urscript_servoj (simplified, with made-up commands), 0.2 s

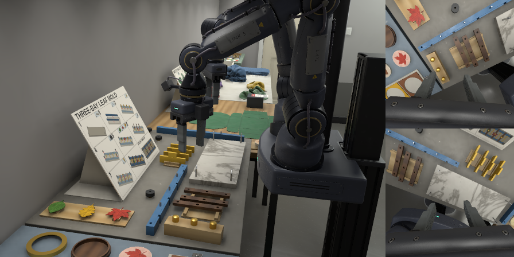R joints -54 31 -9 94 -10 70 22, 347 58 280, 0 0 -100, 47 -88 0, 55. L joints 8 4 -11 110 -21 61 -43, 354 363 227, -1 0 -100, -56 -83 1, 55. Torso joints 588. Base. Camera 191 1263 570, 17 -94 -31, -98 -19 3
right: servoj([-0.9493, 0.5352, -0.1561, 1.6477, -0.1703, 1.2284, 0.3921])
right: rq_move(128)
left: servoj([0.1390, 0.0772, -0.1846, 1.9210, -0.3662, 1.0660, -0.7443])
left: rq_move(129)
set_torso([0.588])
set_base([0.000, 0.000, 0.0000])

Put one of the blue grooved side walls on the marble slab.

right: servoj([-0.8425, 0.6457, -0.0914, 1.6551, -0.2199, 1.0953, 0.0826])
right: rq_move(171)
left: servoj([0.2300, 0.2431, -0.1887, 1.8561, -0.3436, 0.9274, -1.1841])
left: rq_move(188)
